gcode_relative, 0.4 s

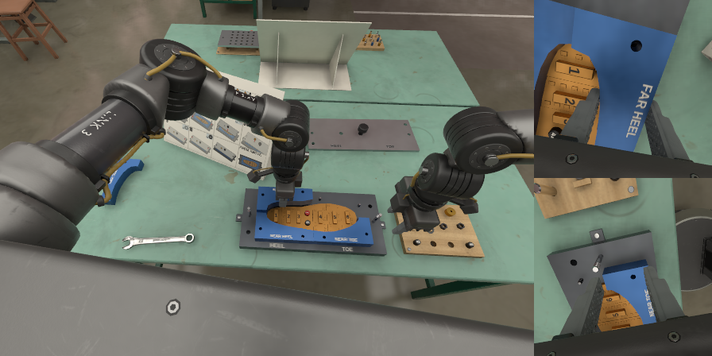R 390 -273 948, 0 -1 -100, -99 -10 0, 45. L 458 15 867, 0 0 -100, 99 11 0, 48. Base. Head 9 59. Camera 118 10 1516, 52 8 -85, 15 -99 0

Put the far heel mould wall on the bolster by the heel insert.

T2 G91 G1 X-0.1 Y-0.1 Z-4.9 A0.0 B0.0 C0.0 S37.9
